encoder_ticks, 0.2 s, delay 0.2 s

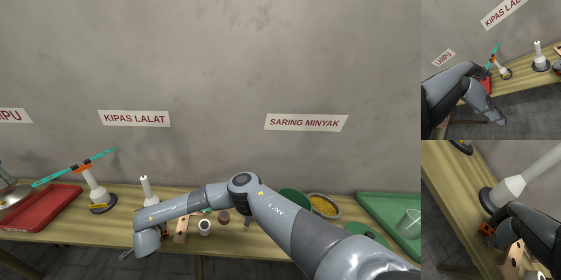R joints 73 12 -91 74 -147 71 -91, 511 106 17, 6 -14 -99, 100 7 5, 19, tips 17 29 124, 25 64 125, 6 64 125, -13 41 67. L joints -13 74 53 130 86 -98 25, 405 430 454, 0 0 -100, -100 0 0, 96, tips 17 13 122, 29 -106 123, 6 -107 125, -18 -107 121. Torso joints 771. Base. Camera 135 -24 697, 83 -23 -51, -26 -96 0
2875,2182,1008,2895,377,2861,1011,19,17,29,124,25,64,125,6,64,125,-13,41,67,1903,2894,2654,3530,3032,937,2334,96,17,13,122,29,-106,123,6,-107,125,-18,-107,121,771,0,0,2048

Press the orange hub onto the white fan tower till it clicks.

2895,2208,1029,2944,391,2894,1003,1,21,59,111,24,50,120,6,51,119,-13,41,63,1904,2894,2656,3530,3034,935,2335,96,17,13,122,29,-106,123,6,-107,125,-18,-107,121,771,0,0,2048
